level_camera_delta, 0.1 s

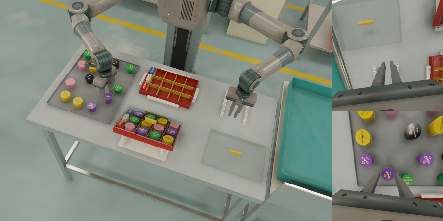R -200 1225 946, 0 100 0, 45 0 89, 55. L 429 1175 830, 0 100 0, -95 0 31, 17. Base. Camera 1277, 7 81 58, 100 -8 0

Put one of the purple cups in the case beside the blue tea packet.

R500510499500500500500 B500500500
